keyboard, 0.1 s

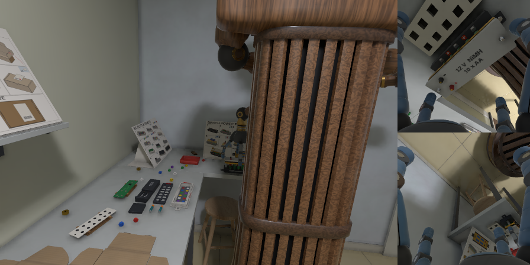R 751 266 1224, 0 100 0, -100 0 9, 195, tips 0 -110 179, 109 0 179, 0 109 179, -109 0 179. L 276 456 1306, 0 100 0, 99 0 -11, 183, tips 0 103 179, 115 0 177, 0 -99 178, -116 0 177. Base. Camera 553, 1 23 97, 100 -4 0

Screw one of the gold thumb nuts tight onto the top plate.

L> a3 r4 s1 q1 z7 index 12 0 -7 middle 0 -2 0 ring -12 0 -7
